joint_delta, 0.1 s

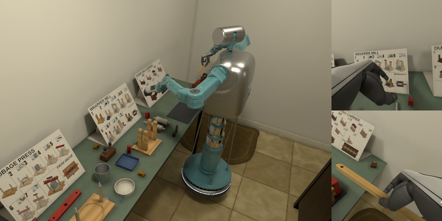R joints 51 100 -76 86 134 -39 -32, 345 -572 187, -10 27 -96, 99 0 -10, 4, tips 16 33 124, 16 59 125, 7 45 63. L joints 37 90 -43 129 49 -48 95, 449 347 277, 25 -43 -87, -87 -50 0, 26, tips 15 -19 124, 15 -75 125, 6 -44 74. Torso joints 404. Base. Camera -246 1670 1175, 33 -76 -56, -90 -44 7

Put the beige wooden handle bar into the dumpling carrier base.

R515521414464618504356496t501512496i502488496m500500501 L500501500500500501501501t500500500i500500500m500500500 B500500500
